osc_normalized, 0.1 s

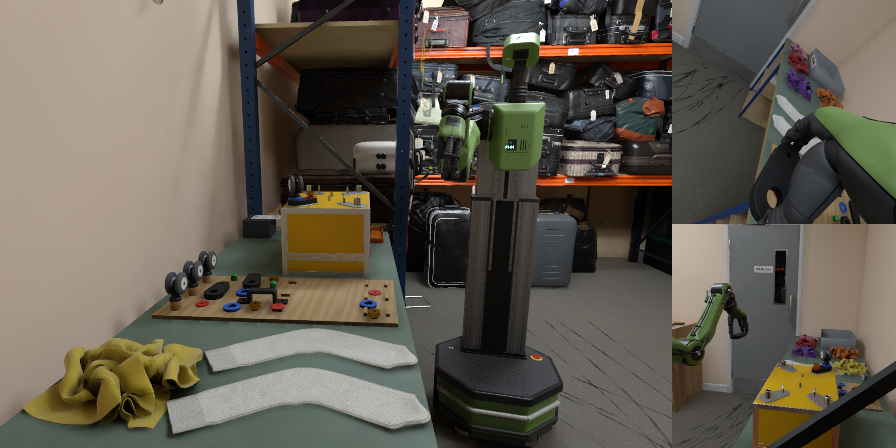R 677 -233 308, -1 -10 -100, 100 -6 0, 89, tips 15 -3 124, 24 100 125, 6 101 125, -10 43 56. Base. Camera 1769 -244 391, -95 -25 -20, -25 97 0

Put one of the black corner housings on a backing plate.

[0.000, 0.000, 0.000, 0.000, 0.000, 0.000, -0.55, 0.000, 0.000, 0.000, -0.008, -0.007, 0.000, 0.000, 0.000, 0.000, 0.000, 0.000, 0.000, -0.125, 0.000, 0.000]
